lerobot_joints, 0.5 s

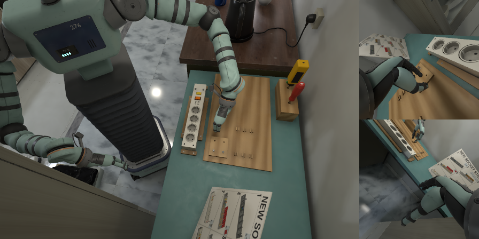R joints 34 29 -38 101 75 -82 12, 439 -50 109, 0 0 -100, 47 88 0, 81, tips 13 -10 103, 18 89 104, 3 90 105. L joints 18 70 -35 86 114 -47 -36, 441 397 69, 3 -3 -100, -72 70 -4, 10, tips 12 -24 104, 13 -56 105, 5 -37 62. Torso joints 370. Base. Camera 769 163 819, -50 12 -86, 38 92 -9
{"right_j1.pos": 34.2, "right_j2.pos": 28.5, "right_j3.pos": -38.1, "right_j4.pos": 101.3, "right_j5.pos": 74.6, "right_j6.pos": -82.0, "right_j7.pos": 12.3, "right_grip.pos": 100, "right_thumb_x.pos": 12.6, "right_thumb_y.pos": -10.4, "right_thumb_z.pos": 103.3, "right_index_x.pos": 17.8, "right_index_y.pos": 89.0, "right_index_z.pos": 104.3, "right_middle_x.pos": 3.4, "right_middle_y.pos": 89.6, "right_middle_z.pos": 105.3, "left_j1.pos": 18.4, "left_j2.pos": 70.2, "left_j3.pos": -34.9, "left_j4.pos": 86.4, "left_j5.pos": 114.2, "left_j6.pos": -47.4, "left_j7.pos": -35.9, "left_grip.pos": 12, "left_thumb_x.pos": 12.2, "left_thumb_y.pos": -23.8, "left_thumb_z.pos": 104.4, "left_index_x.pos": 13.0, "left_index_y.pos": -55.6, "left_index_z.pos": 105.2, "left_middle_x.pos": 5.3, "left_middle_y.pos": -36.8, "left_middle_z.pos": 62.2, "t1.pos": 370.2, "forward.pos": 0.0, "left.pos": 0.0, "turn_left.pos": 0.0}

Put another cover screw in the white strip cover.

{"right_j1.pos": 34.2, "right_j2.pos": 28.6, "right_j3.pos": -38.1, "right_j4.pos": 101.5, "right_j5.pos": 74.6, "right_j6.pos": -82.1, "right_j7.pos": 12.5, "right_grip.pos": 100, "right_thumb_x.pos": 12.6, "right_thumb_y.pos": -10.3, "right_thumb_z.pos": 103.3, "right_index_x.pos": 17.8, "right_index_y.pos": 89.0, "right_index_z.pos": 104.3, "right_middle_x.pos": 3.4, "right_middle_y.pos": 89.6, "right_middle_z.pos": 105.3, "left_j1.pos": 32.0, "left_j2.pos": 61.7, "left_j3.pos": -45.0, "left_j4.pos": 80.0, "left_j5.pos": 76.0, "left_j6.pos": -39.4, "left_j7.pos": 15.6, "left_grip.pos": 12, "left_thumb_x.pos": 12.3, "left_thumb_y.pos": -24.4, "left_thumb_z.pos": 104.5, "left_index_x.pos": 12.9, "left_index_y.pos": -55.8, "left_index_z.pos": 105.2, "left_middle_x.pos": 5.2, "left_middle_y.pos": -36.5, "left_middle_z.pos": 61.4, "t1.pos": 370.0, "forward.pos": 0.0, "left.pos": 0.0, "turn_left.pos": 0.0}
